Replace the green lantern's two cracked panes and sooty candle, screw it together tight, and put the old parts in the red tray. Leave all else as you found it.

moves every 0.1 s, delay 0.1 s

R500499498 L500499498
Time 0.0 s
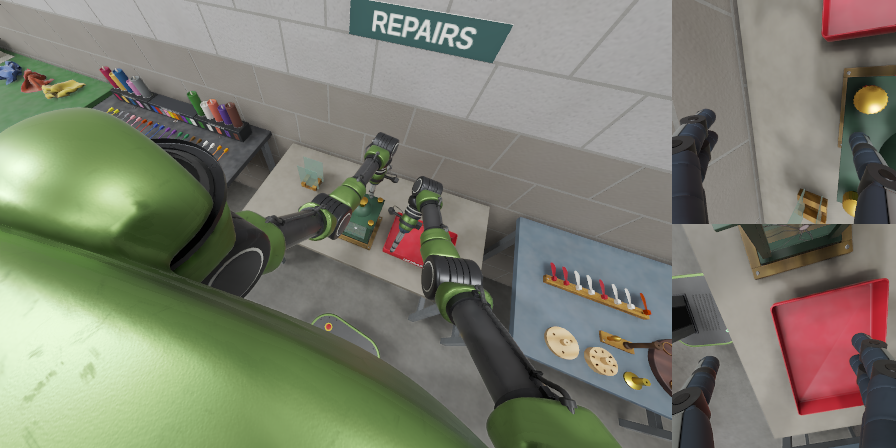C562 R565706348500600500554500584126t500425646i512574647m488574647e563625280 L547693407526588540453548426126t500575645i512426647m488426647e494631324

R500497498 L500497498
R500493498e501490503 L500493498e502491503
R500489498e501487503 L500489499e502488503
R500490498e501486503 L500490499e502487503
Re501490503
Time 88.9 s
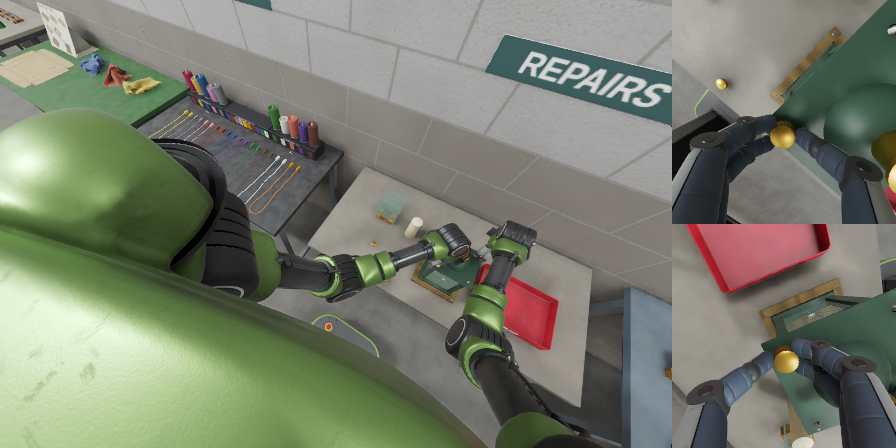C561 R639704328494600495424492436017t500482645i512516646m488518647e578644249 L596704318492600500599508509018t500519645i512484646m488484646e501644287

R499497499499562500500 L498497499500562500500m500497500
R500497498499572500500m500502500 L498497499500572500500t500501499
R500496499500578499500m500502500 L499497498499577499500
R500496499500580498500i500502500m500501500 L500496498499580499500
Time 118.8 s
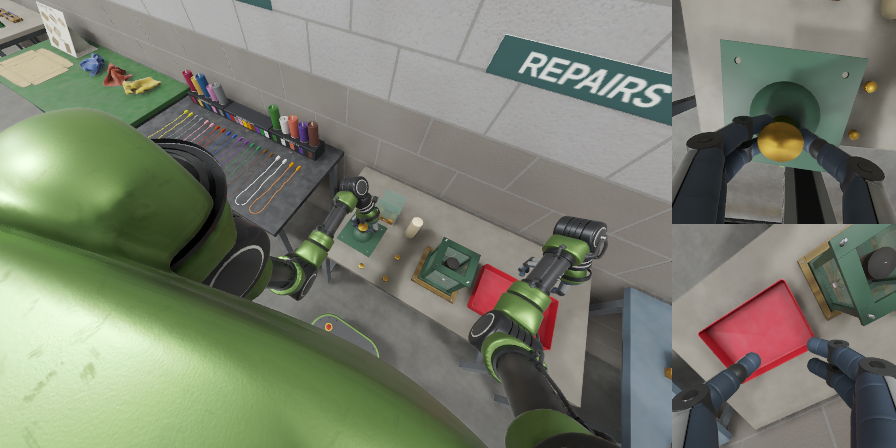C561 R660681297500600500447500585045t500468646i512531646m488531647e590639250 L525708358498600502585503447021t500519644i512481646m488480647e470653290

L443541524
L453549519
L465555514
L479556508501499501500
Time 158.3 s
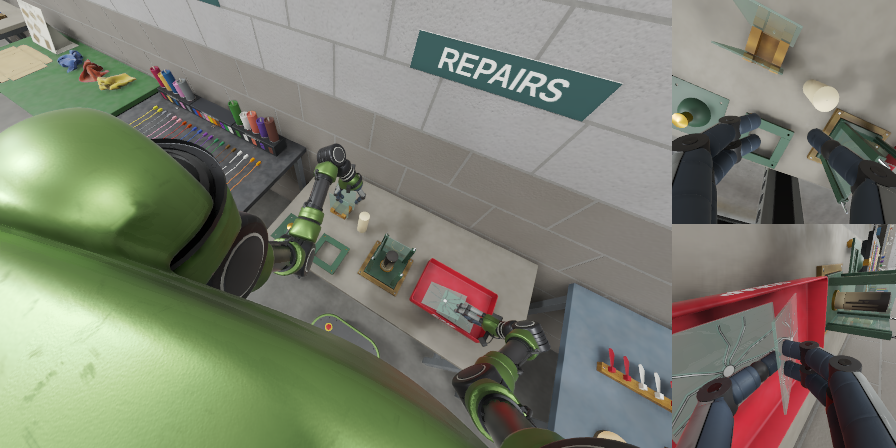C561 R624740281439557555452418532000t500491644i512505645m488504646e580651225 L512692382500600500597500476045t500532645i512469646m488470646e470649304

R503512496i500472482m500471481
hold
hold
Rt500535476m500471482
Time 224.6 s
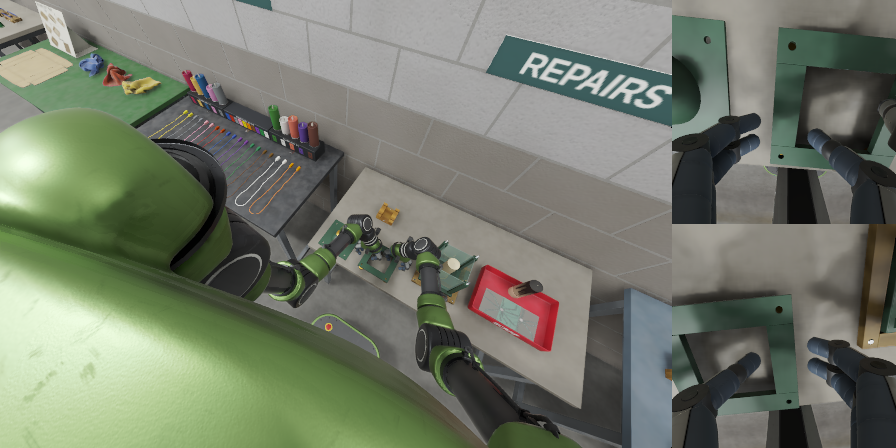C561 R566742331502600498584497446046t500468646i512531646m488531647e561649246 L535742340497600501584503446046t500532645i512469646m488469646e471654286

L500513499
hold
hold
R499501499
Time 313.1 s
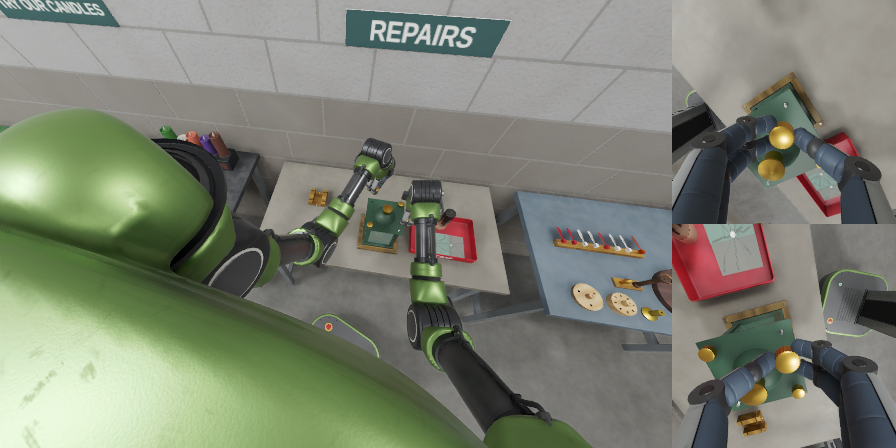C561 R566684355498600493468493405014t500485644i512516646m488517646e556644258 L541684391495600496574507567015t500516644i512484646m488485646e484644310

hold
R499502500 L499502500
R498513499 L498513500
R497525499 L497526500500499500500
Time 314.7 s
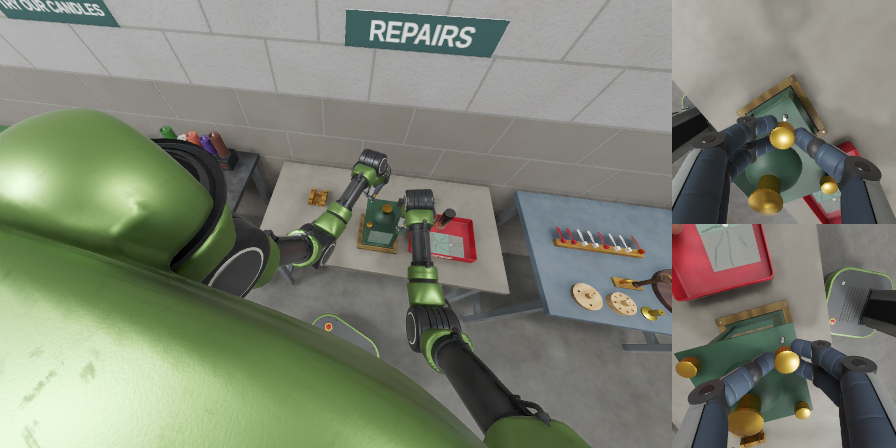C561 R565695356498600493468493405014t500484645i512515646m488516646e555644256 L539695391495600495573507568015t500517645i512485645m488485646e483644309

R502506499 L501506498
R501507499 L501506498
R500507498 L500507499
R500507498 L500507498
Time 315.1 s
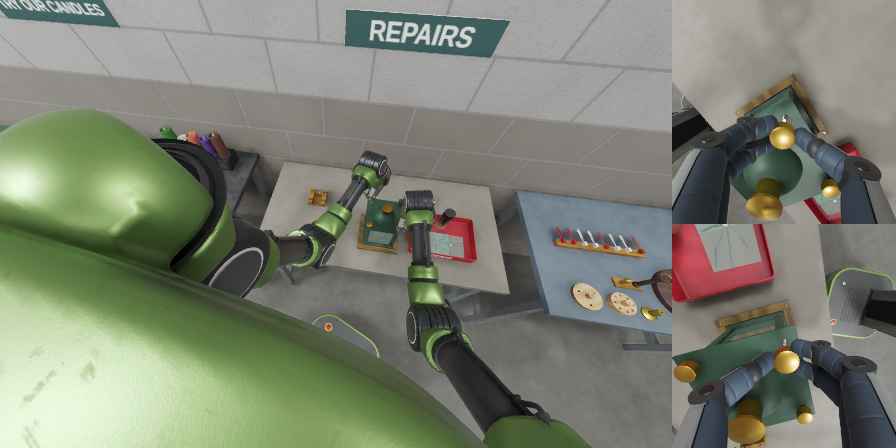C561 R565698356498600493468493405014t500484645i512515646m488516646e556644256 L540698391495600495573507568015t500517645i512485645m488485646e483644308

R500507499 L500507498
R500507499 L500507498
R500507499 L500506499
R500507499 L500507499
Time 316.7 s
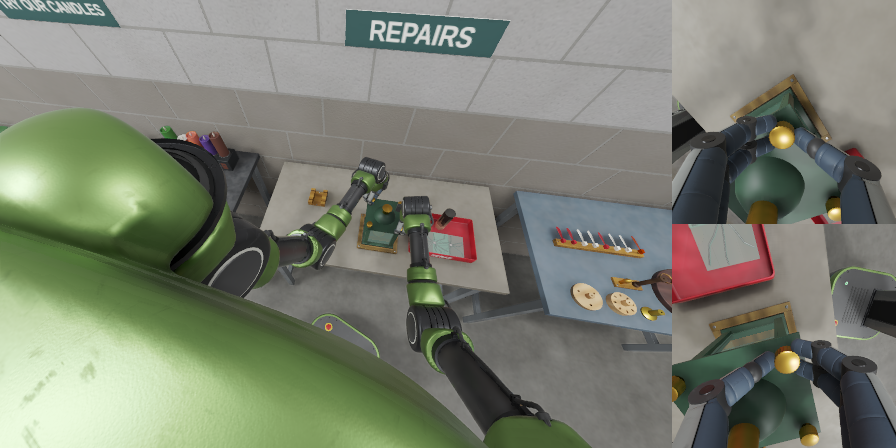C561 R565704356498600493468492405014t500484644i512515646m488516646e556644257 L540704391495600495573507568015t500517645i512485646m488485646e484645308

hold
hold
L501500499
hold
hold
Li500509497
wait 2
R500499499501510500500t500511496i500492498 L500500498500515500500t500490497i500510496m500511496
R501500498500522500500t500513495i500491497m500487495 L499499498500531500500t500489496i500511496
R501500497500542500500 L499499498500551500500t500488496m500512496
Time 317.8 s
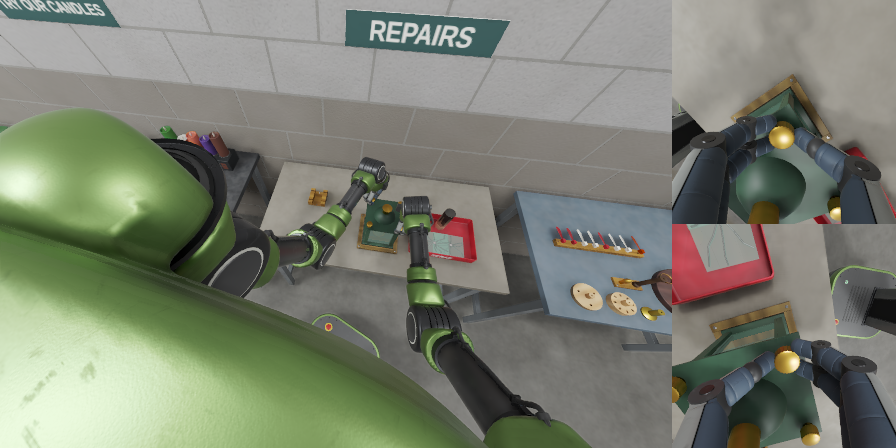C561 R565704356497600493465493407014t500484644i512515646m488516646e556644257 L540704391494600496577507563014t500517645i512485646m488485646e484644309

R501500497500559500500 L500499498500565500500
R501500497500571499500 L500499498499574499500m500511496
R501500497500577499500 L500499497499578499500
R501499497500579499500 L499499498499579499500
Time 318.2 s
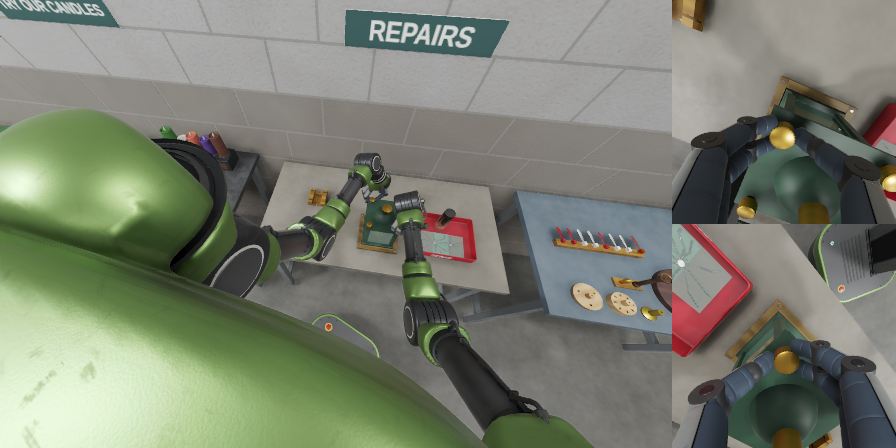C561 R565704355493600495419492442014t500484644i512515646m488516646e554642260 L539704391492600500600508504014t500517645i512485645m488486646e484642313

R500499497500580499500 L499499498499580499500
R500499498500580499500 L499499498499580499500
R500499498499580499500 L499499498499580499500
R500499498499580499500 L499499498499580500500
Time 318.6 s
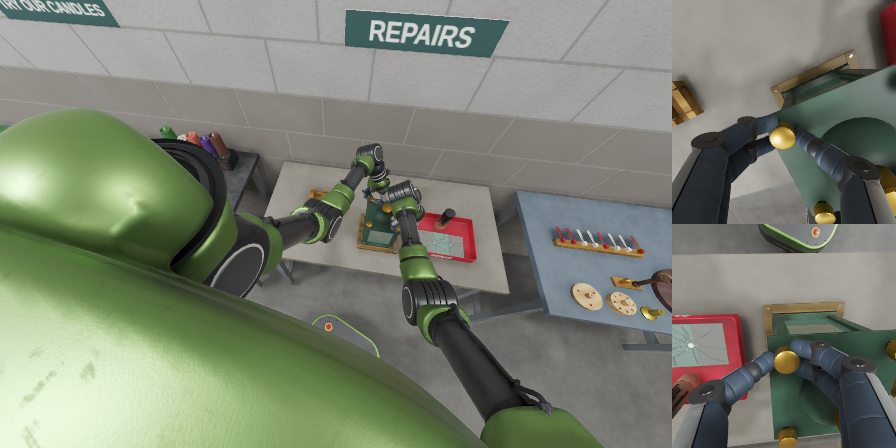C561 R565704355492600502402492520014t500484644i512515646m488516646e553635270 L539704391495600506570508429014t500517645i512485645m488486646e488634324

R500499498499580499500 L498499498499580500500
R500499499499580500500 L498499499499580501500
R500499499499580500500 L498499499499580501500
R500499499499581501500 L498499499500580501500
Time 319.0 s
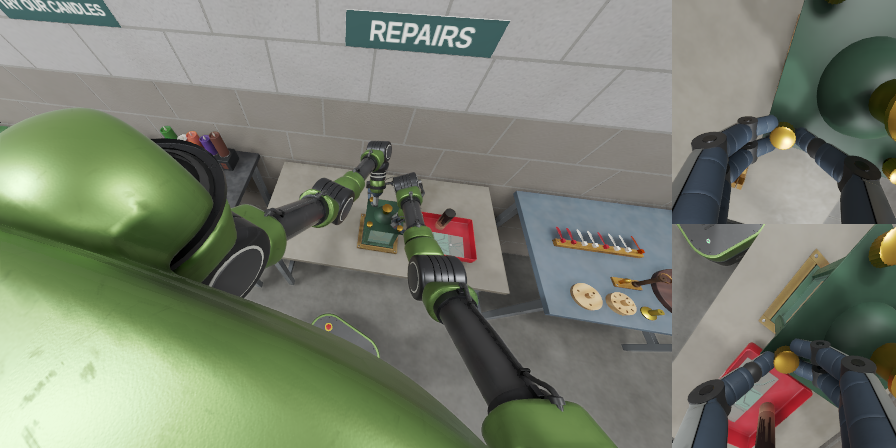C561 R565704355497600507449492585014t500484645i512514646m488515645e555625282 L540704391501600508495508400014t500517645i512486645m488486646e496624333

R500499499499581501500 L498499499500581502500
R500499499499581501500 L498499500500581502500
R500499499499581501500 L499499500500581502500
R501499500500581501500 L499499500501580502500
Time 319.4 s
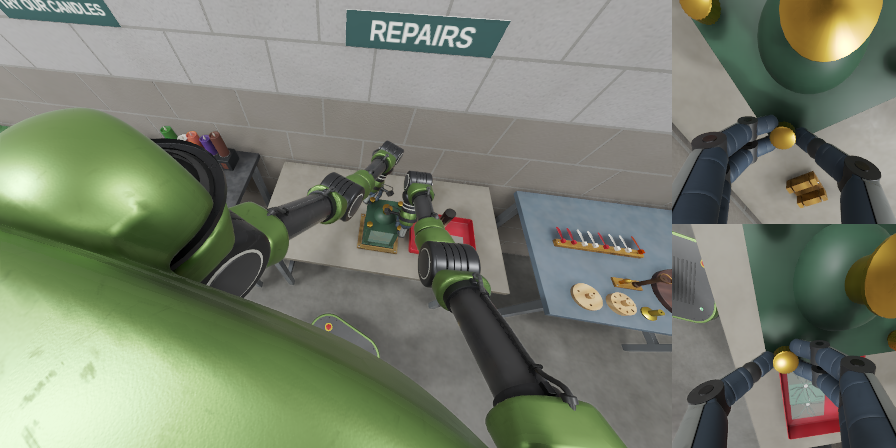C561 R565704355503600507529492595014t500484645i512514646m488515645e560618287 L540704391507600504423508437014t500517645i512486645m488486646e502619333

R501499500500581501500 L499499500501580501500
R501500500501580502500m500489496 L499499500502580501500
R501500500501580502500 L499499500502581501500
R501500499501581502500 L500499500502581501500
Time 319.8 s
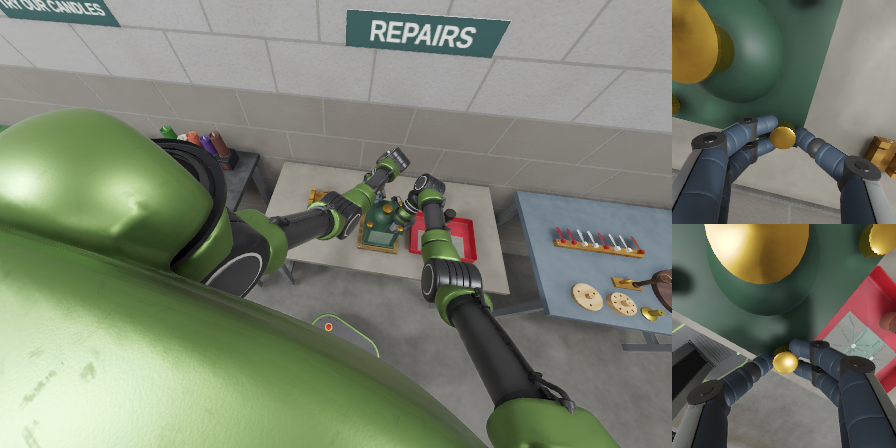C561 R565704355508600502590492543014t500483645i512514645m488515645e563626279 L540704391509600498401509514014t500517645i512486645m488486646e501628324

R502499499501581501500 L500499500502581501500
R502499499502581501500 L501499500503581501500
R502500499502581501500 L501499500503580500500
R502500499502581501500 L501499499503580500500
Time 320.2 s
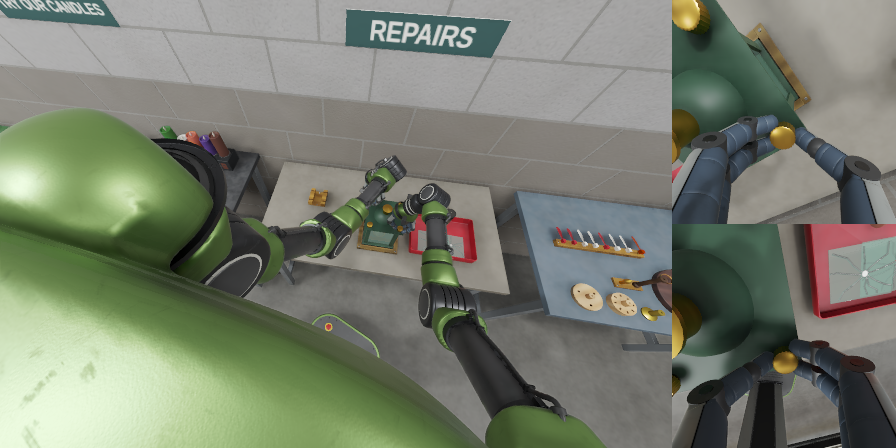C562 R565704355508600496592491462014t500483645i512514645m488515645e563637267 L540704391504600492445509583014t500517645i512486645m488486646e494638313

R502500499502579500500 L501499499502578499500
R502499499502572500500 L501499500503567499500
R501499499502562500500t500515494i500494498 L501498500503553499500
R501499499503543500500 L501498500503534499500
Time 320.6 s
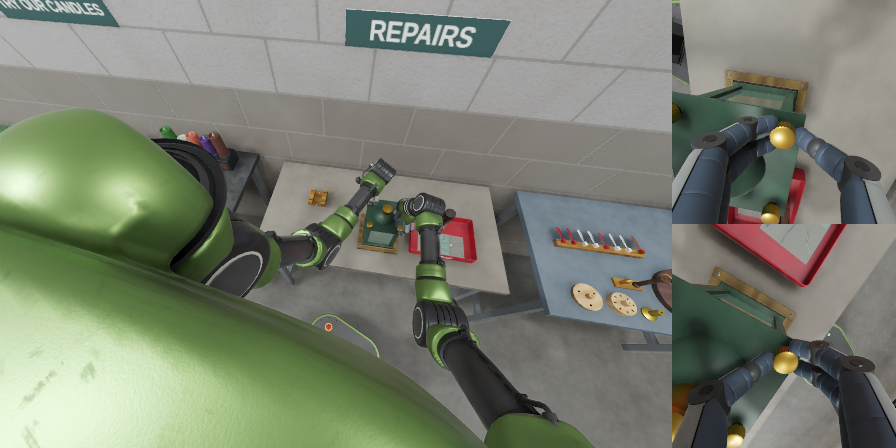C562 R565704355503600491537491407014t500483645i512514645m488515646e559643258 L539704391498600491519509598014t500517645i512486645m488486646e487644308

hold
hold
hold
L500499499500501500500
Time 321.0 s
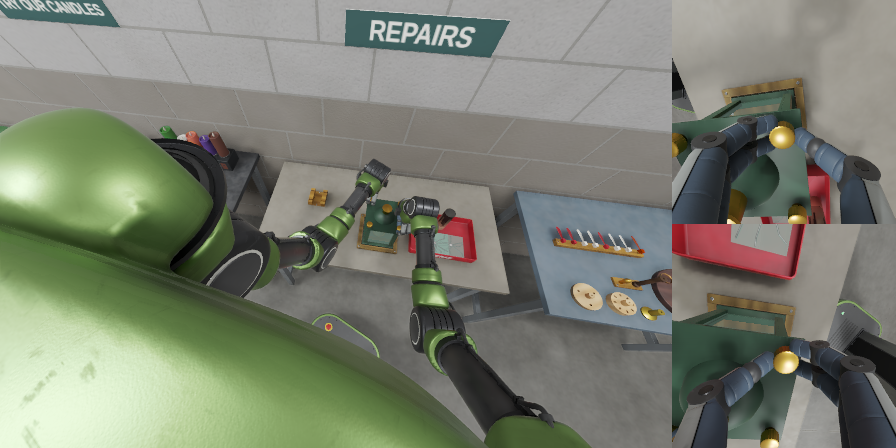C561 R565704356500600493509493401014t500484645i512514646m488515646e558644256 L539704391497600494540507592014t500517645i512485646m488486646e485645307

hold
hold
R500500498500497500500t500511496i500495498m500492497 L500499499500497500500t500490496i500507497m500508496
R500500498500492500500t500504499i500498499m500497499 L500499499500493500500t500497499i500503499m500503499
R500499498500480500500t500499500i500501500m500501500 L500498499500484500500t500501500i500499500m500499500
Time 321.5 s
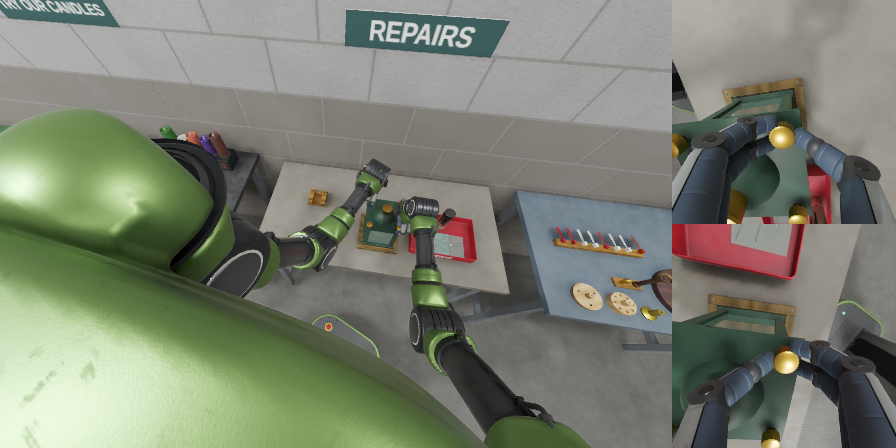C561 R565704356501600493509493401014t500484645i512514646m488515646e557645255 L539704391497600494540507591014t500517645i512485646m488485646e485645307

R500498497500465500500t500498500i500502500m500502500 L499498499500474500500t500502500i500498500m500498500
R500498497500448500500t500497500i500503500m500503500 L499497499500457500500t500503500i500497500m500497500
R499497498500435500500t500497500i500504500m500504500 L499497498500441500500t500504500i500496500m500497500
R499497498500426500500m500503500 L499496499500429500500i500497500
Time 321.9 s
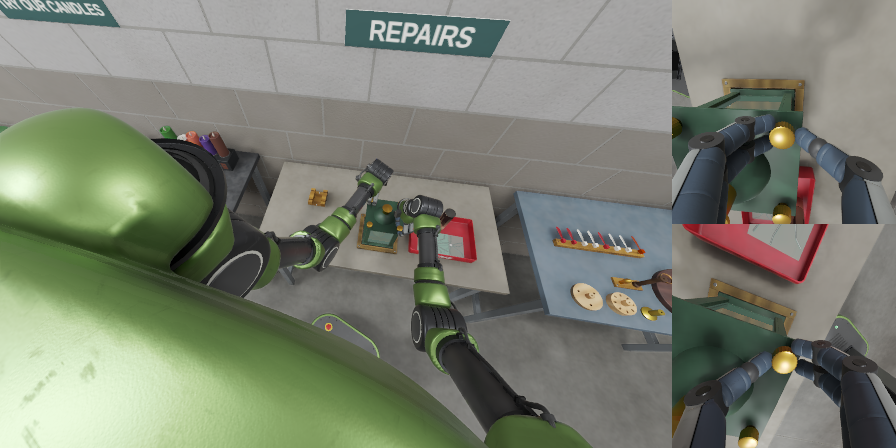C561 R565704355503600493537492407020t500480645i512516646m488517646e559644257 L539704391499600493518507598019t500519645i512483646m488482646e486644307

R498496499501422501500 L499496499501423500500
R499496499501421501500t500500499 L499496500501421501500t500501500i500499500m500498500
R499496499500420502500 L499496499501420501500t500501500i500498500m500498500
R499496499500420502500 L499496499501420501500m500498500
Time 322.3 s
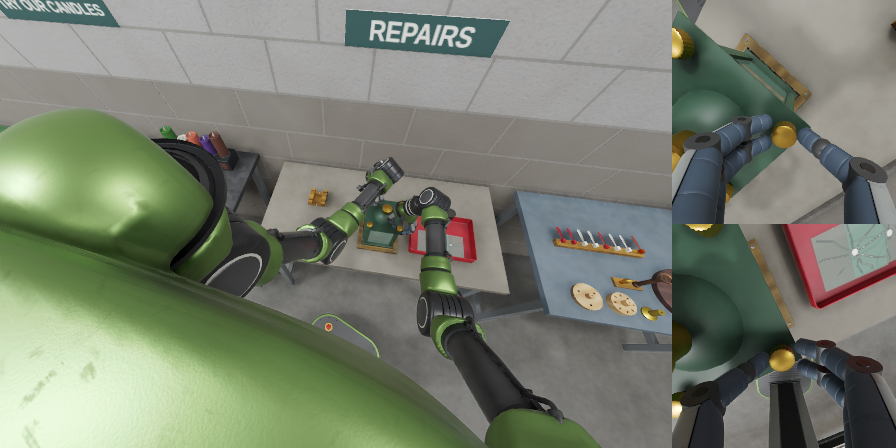C561 R565704355508600497591491460025t500478645i512519646m488520646e562639264 L539704391505600493446509584025t500522645i512480646m488480646e492640312

R499495498500420502500t500501500 L498496499500420501500
R499496498500420501500 L498496498500420501500m500499500
R499496497499420501500 L498495498499420501500
R499497497499420501500 L498495497499420502500
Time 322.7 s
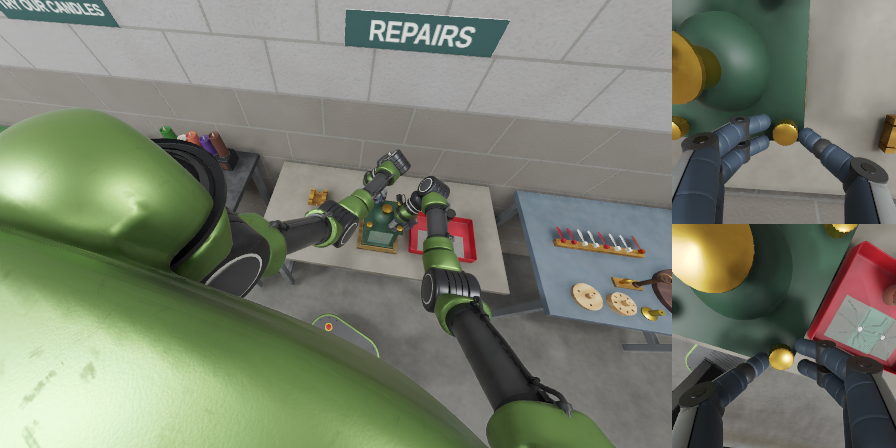C562 R565703355507600504591492541025t500477645i512519646m488520646e563629276 L539703391509600499402509516027t500523645i512478646m488478646e499631321

R499497496499420501500 L498496497499420502500i500499500
R500498496499420500500t500502499 L498497497499420501500
R500498496499420500500 L498497497499420501500
R500498497499420500500 L499497497499420501500
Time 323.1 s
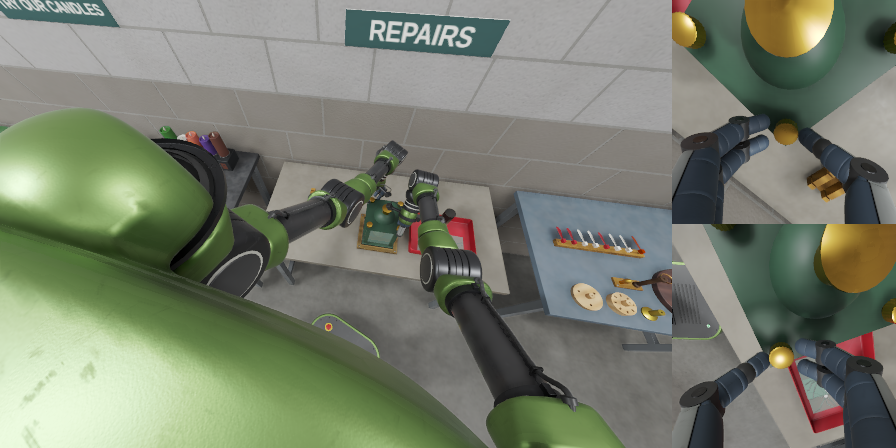C562 R565703355502600508531492595025t500478645i512519646m488520646e560620284 L539703391506600505422508438028t500523645i512478646m488478646e501621330

R500497497499419499500 L499498496499420500500
R500498497499419499500t500501500 L500498497499419500500
R501498497499420499500 L500499496499419500500
R501499497499420499500 L501498497499419499500
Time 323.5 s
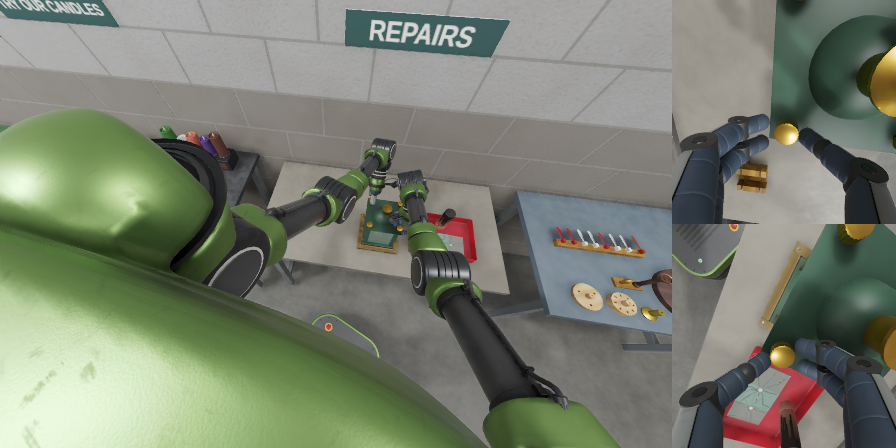C562 R565703355496600507450492586024t500479644i512519646m488520646e555624282 L539703391500600508493508401028t500523645i512477646m488478646e497623331

R502500497499420499500 L501499497499420499500
R502501497500420499500t500500501 L501500497499420499500
R501501498500420498500 L501501497499420499500
R501501498501420499500i500501500 L501501497499420499500
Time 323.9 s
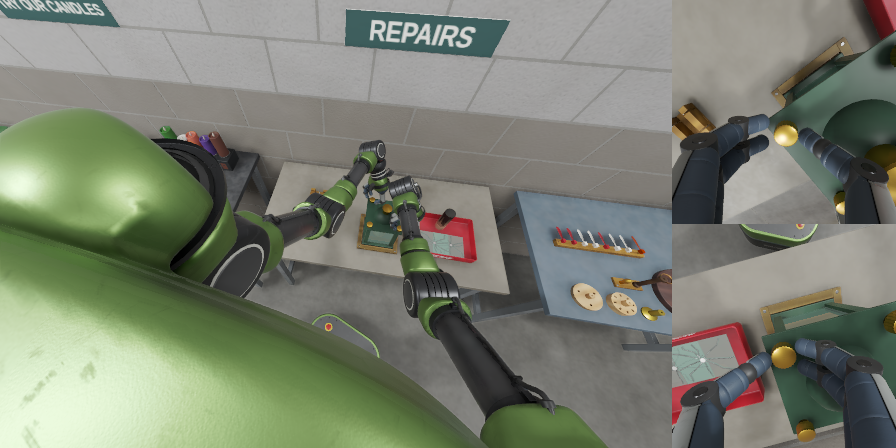C562 R565703355492600501403491521023t500479644i512519646m488520646e553633272 L539703391494600506570508429028t500523645i512477646m488478646e489633324

R501501499501420499500t500499500i500502500m500501500 L501501498500420499500
R501501499501420499500t500498500 L501501499500420499500
R501501499502422499500 L501501499501421499500
R501501500502433499500i500501500 L501501499501428498500
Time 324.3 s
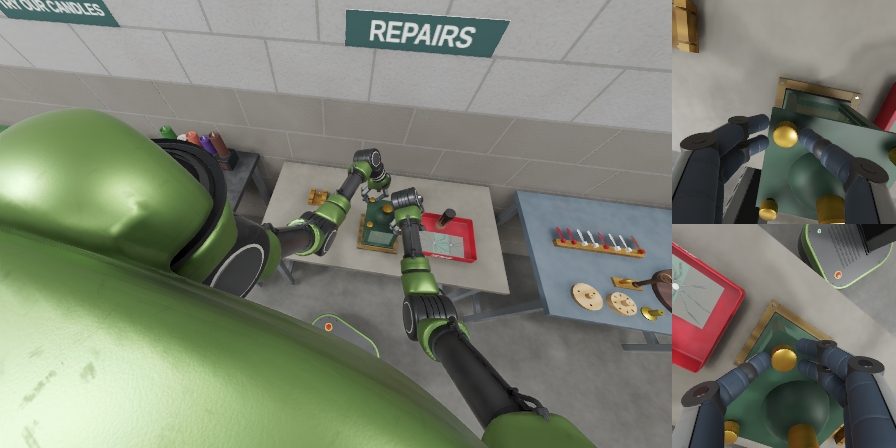C561 R565704355493600494419491442025t500478645i512521646m488521646e554641261 L539703391491600499600509504028t500523645i512477646m488478646e484641315

R502501500502447499500m500501500 L502500499502439498500
R501500501502466499500 L502500500502458498500
R501500500m500501501
hold
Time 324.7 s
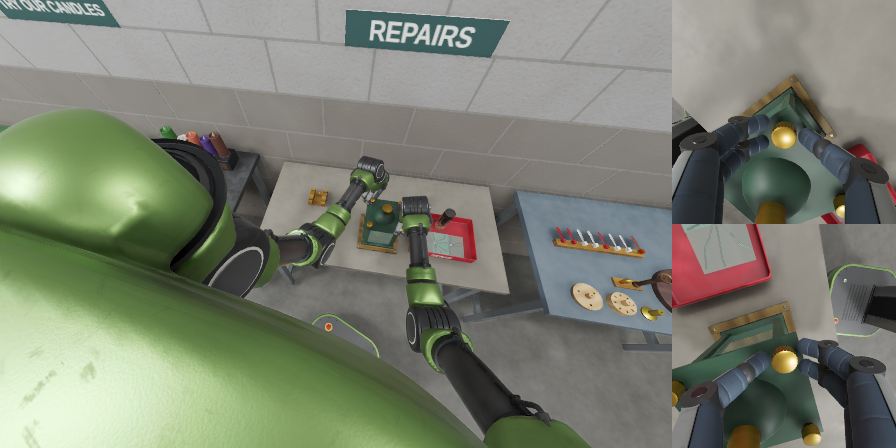C561 R565704355498600493468492405027t500477645i512522646m488522646e555644256 L539704391495600495575507566028t500523645i512477646m488478646e483644309

hold
L500499498
R500499498
hold
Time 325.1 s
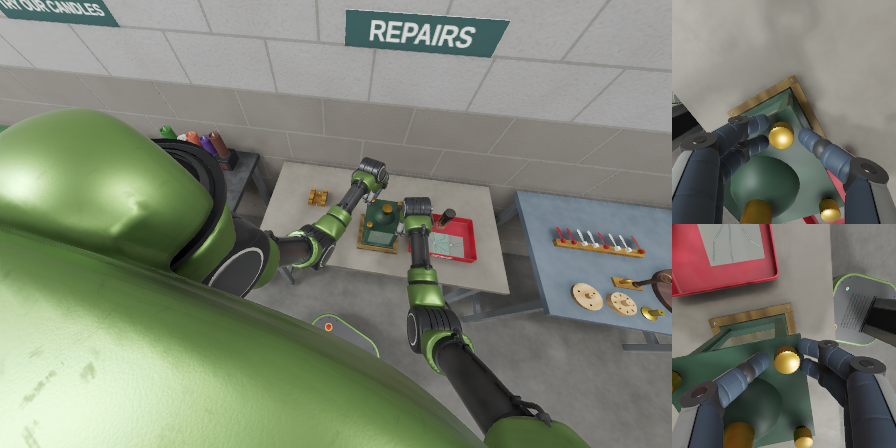C561 R565704356499600493475493403028t500477645i512522646m488522647e556644256 L540704391496600495569506572028t500523645i512477646m488478646e483645308

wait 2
R500499499500503500500t500504501i500496501m500494500 L500499498500502500500t500496500i500504500m500505500
R500499498500507500500 L500499498500507500500
R501499498500515500500t500505500i500496500m500494499 L500499498500520500500t500496500
R501499498500526500500t500502499m500498499 L500499498500535501500t500496500i500504500m500504500
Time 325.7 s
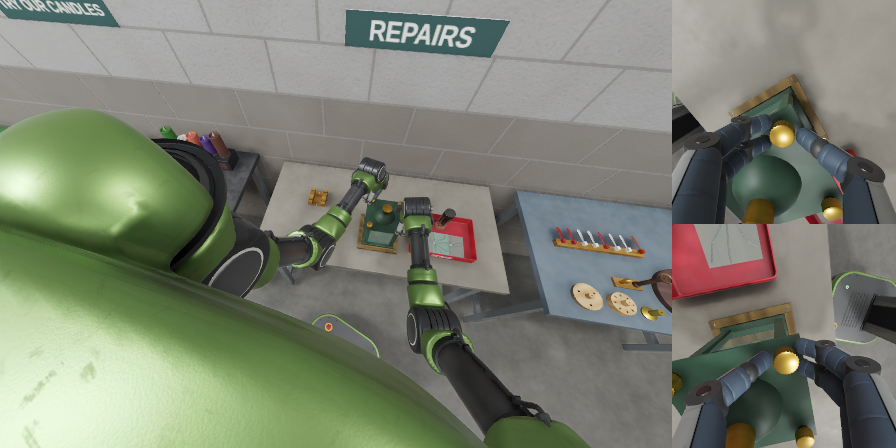C561 R566704355498600493471493405021t500480646i512519647m488518647e556644256 L540704391495600495571507570022t500520645i512480646m488482646e483645308

R501499498500543500500t500508497i500494498m500494498 L500499498500552501500
R501499498500559500500t500512495i500491497m500490497 L500499498500565500500t500499500i500499501m500501500
R501499498500571500500t500509497i500494498m500492498 L500499498500574499500t500495498i500501499m500503499
R501499498500577499500t500509497i500496499m500492498 L500499497500578499500t500489496i500506498m500507497
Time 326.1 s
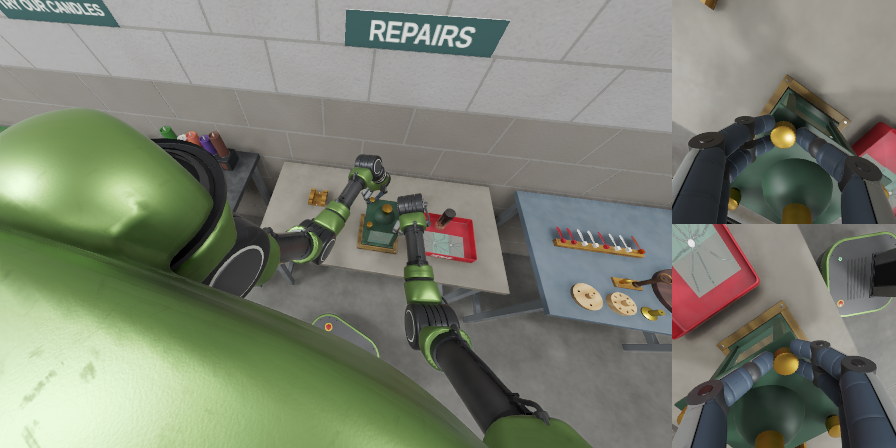C561 R566705355495600494433492426015t500483645i512514645m488516646e554643258 L539704391492600498596508525019t500519646i512482646m488484647e483643311

R501499498501579499500t500510497i500495499m500491497 L500499497500580499500t500484493i500510496m500511496
R501499498500580498500t500512496i500494498m500489496 L500498497499580499500
R500499498500580498500t500513495i500492497m500488495 L499498498499580499500t500485494i500508497m500511496
R500499499500580498500t500514494i500491496m500486495 L499498498499580499500
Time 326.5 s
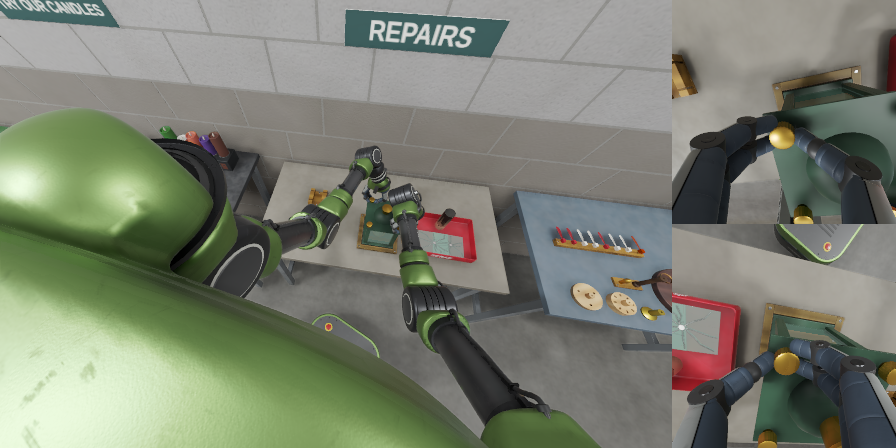C561 R565705355492600500400492498015t500484645i512514646m488517646e553638267 L539704391493600505584508446014t500517644i512485645m488485646e486637320

R500499499500580499500 L498498498499580500500
R501498499499581499500 L498498498499581500500
R501498499499581500500 L498498499499581501500
R501498499499581500500 L498498499499581501500
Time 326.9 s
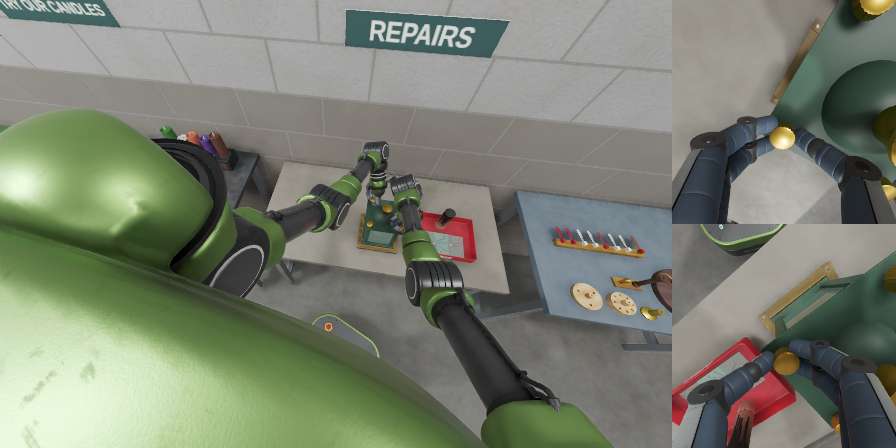C561 R565705355495600506432492573014t500484644i512514645m488516646e554627279 L540704391500600508517508402014t500517644i512486645m488485646e494627330

R501498499499580500500 L498498499499580502500
R501498499499580500500 L498498499500580502500
R501498499500581501500 L498498500500580502500
R501498499500581501500 L498498500501581502500
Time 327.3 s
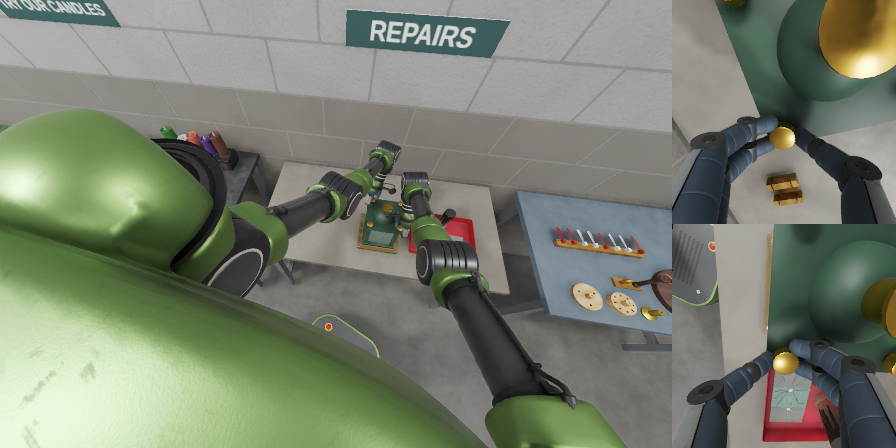C561 R565705355502600507507493599014t500483644i512514645m488516646e559617287 L540705391506600506439508422014t500517644i512486645m488485646e501619333

R501499499501581501500 L499497500501581502500
R501498499501581501500 L499498501501581502500
R501498499501581502500 L499498501502581502500
R501498499501581502500 L500498501502581501500
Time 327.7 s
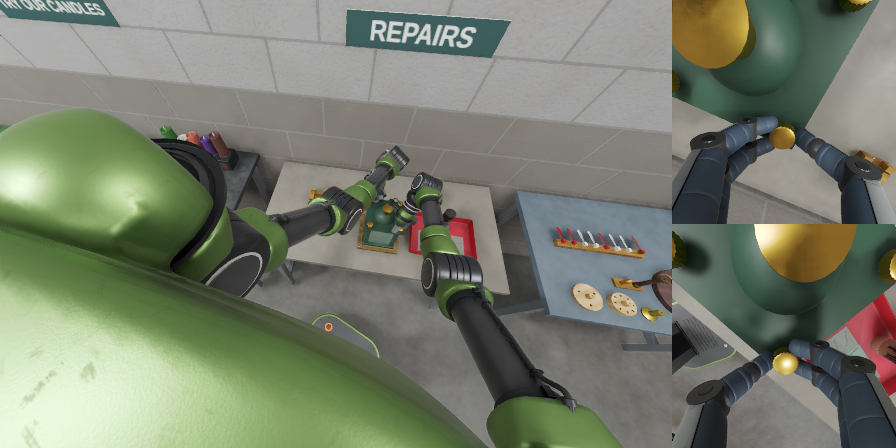C562 R565705355508600504578491561014t500483645i512513645m488515646e563623282 L539704390509600499401509493014t500517644i512486645m488485646e502626326

R501499499501581502500 L500498500502581501500
R501499498501582502500 L501498500502581501500
R501499498502582501500 L501498500503581501500
R501499498502582501500 L501498500503581500500
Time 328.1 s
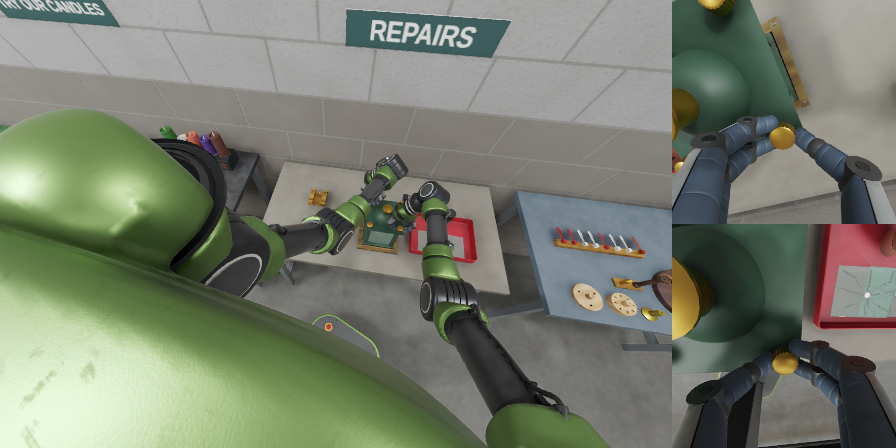C562 R565705355509600497598491483014t500483645i512513645m488515646e563634270 L539705390506600493428509569014t500517644i512486645m488485646e496636315

R502499498502581501500 L501498499503581499500
R501498498503579501500 L502498499503578499500
R501498498503572500500t500515495m500489496 L502498499503567499500
R501498499503562500500 L502498499503553499500
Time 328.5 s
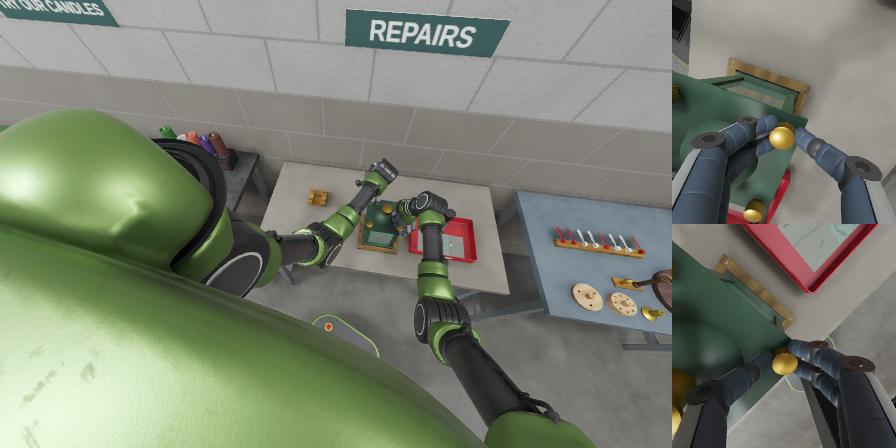C562 R565705355504600492553491416014t500482645i512513645m488515646e560642259 L539704390500600491503509600014t500517644i512486645m488485646e488643308

R501498500503543500500 L501498499502534499500
L501498499
R500498499502511500500
hold
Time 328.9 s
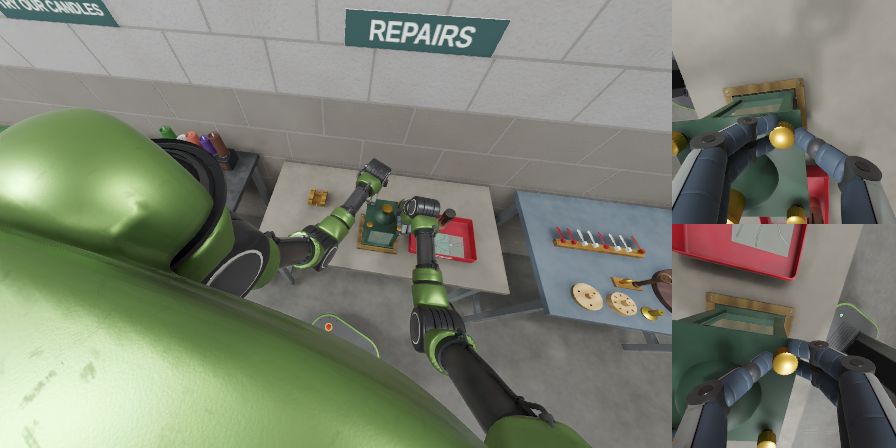C562 R565705355501600492511492401014t500483645i512513645m488515646e558644255 L539704391497600493539508592014t500517644i512486645m488485646e485645307

hold
hold
L500498498501500500500
Rt500511496i500495498m500491497 Lt500490497i500506498m500509497
R499499498501497500500t500504499i500498500m500497499 L500498498501498500500t500497499i500502499m500503499
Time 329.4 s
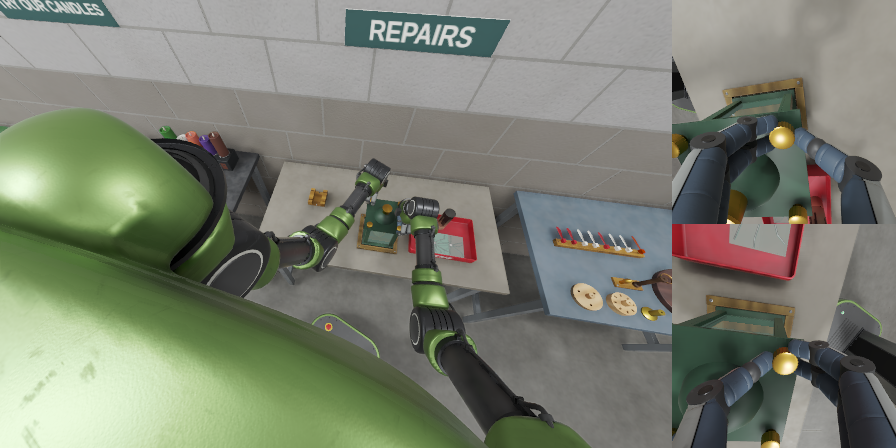C562 R565705355500600493508493401014t500483645i512513645m488515646e557645255 L539704391497600493540507591014t500517644i512486645m488485646e485645307

R499499498500492500500t500499500i500501500m500501500 L500498498500493500500t500501500i500499500m500499500
R499498498500479500500t500498500i500502500m500502500 L500497499500485500500t500502500i500498500m500498500
R499498498500465500500t500497500i500503500m500504500 L500497499500474500500t500503500i500497500m500497500
R499497499501448500500t500497500i500504500m500504500 L499497499500457500500i500497500m500497500
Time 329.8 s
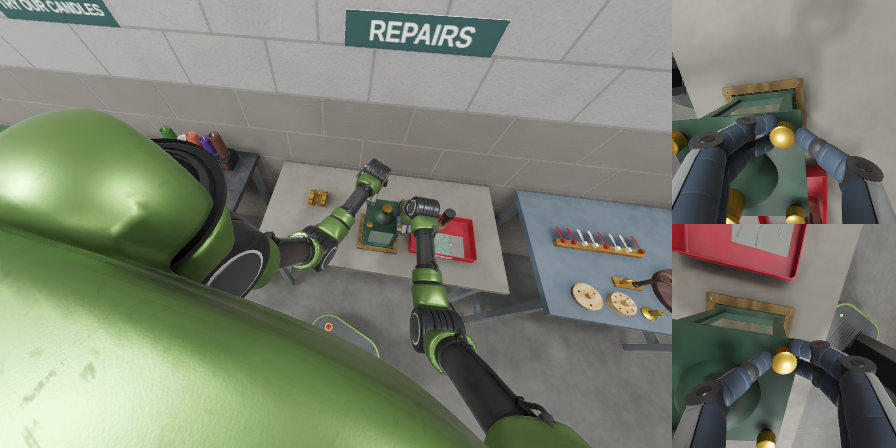C561 R565705355501600492515492401018t500480645i512514645m488516646e558644256 L539704391498600493535507593018t500519645i512484645m488484646e485645307

R500497499501435500500 L499497499500441500500
R499496499501426501500t500499499m500502500 L499496499500429500500m500497500
R499496500501422501500 L499496499501423501500
R499496500501420502500 L499496500501420501500
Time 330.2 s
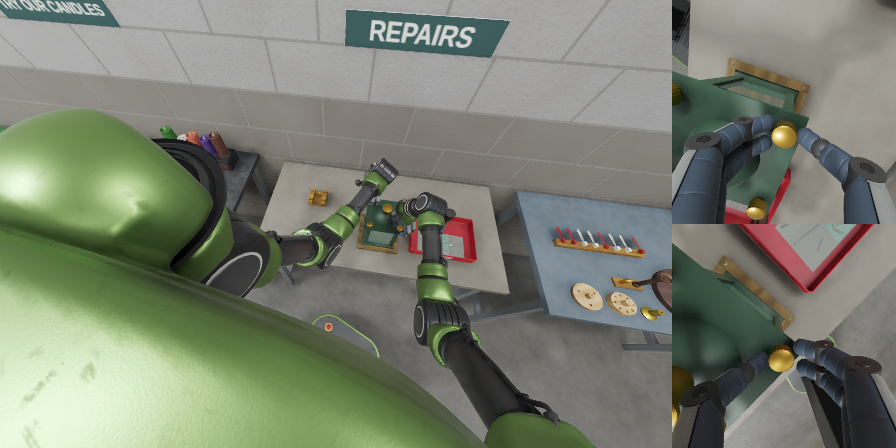C561 R565704355507600494575491434025t500477645i512518645m488520646e561640262 L539704391502600491474509596023t500521645i512481645m488480646e490641310

R499496500501420502500 L499496499501420501500
R499495499500420502500t500501500i500501500m500502500 L499496499501420501500
R499495498500420501500t500500501i500503501 L498496499501420502500i500499500
R499496497499420501500 L498496498500420502500
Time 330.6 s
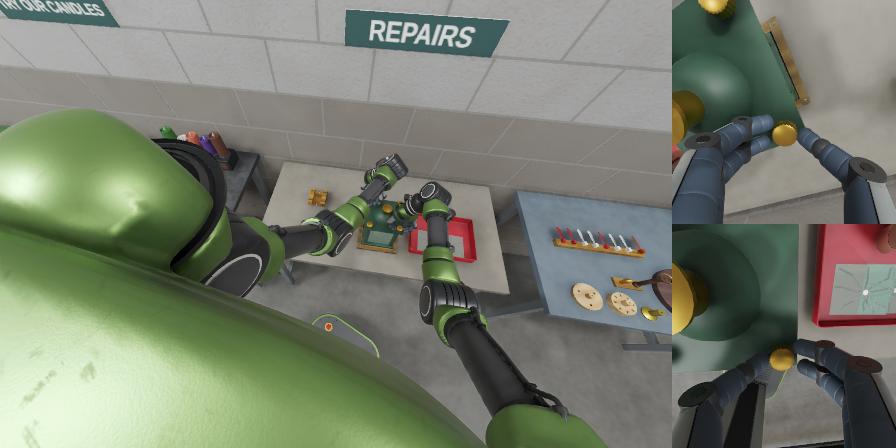C561 R565704355508600500600492501025t500477645i512518645m488520647e563634270 L539703391507600495417509555024t500521645i512481645m488479646e496636316

R499497497499420501500 L498496498500420502500
R499497496499420501500 L498497497500420501500
R499497496499420501500i500501500 L498497497499420501500
R499498496499420501500 L498498497499420501500
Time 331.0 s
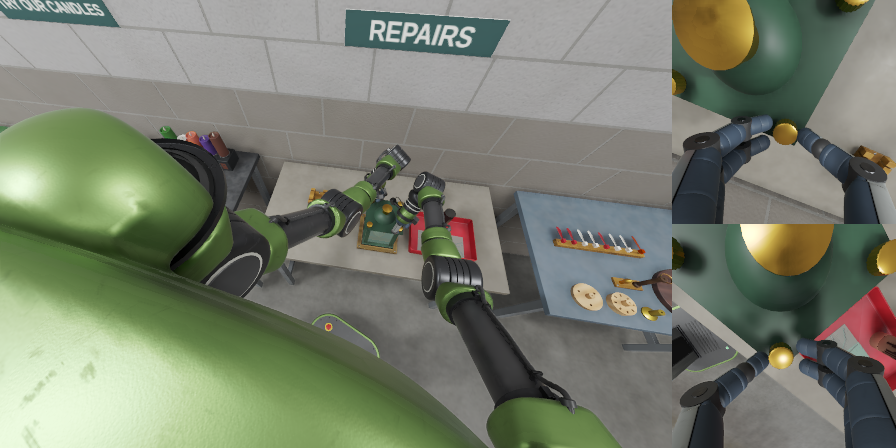C562 R566703355506600506566492574028t500476646i512521646m488522647e562624281 L539703391508600502404508475025t500522645i512480645m488479646e501626326

R499498496499420500500 L499497497499420501500
R500498496499420500500i500501500 L499497497499420501500
R500498497499419499500 L499497496499420500500
R501498497499419499500 L500498496499420500500
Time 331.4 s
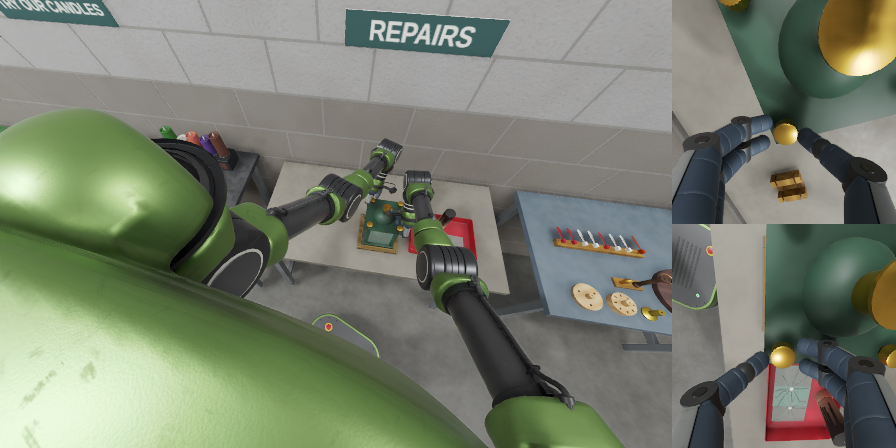C562 R565703355499600508490492599028t500477646i512521646m488522647e558620284 L539703391504600507453508412025t500522645i512480645m488479646e500620332

R501498497499420499500 L500498496499420499500
R501499497499420499500 L501499497499419499500
R502500497499420499500 L501500497499419499500
R502501497500420498500 L501500497499419499500
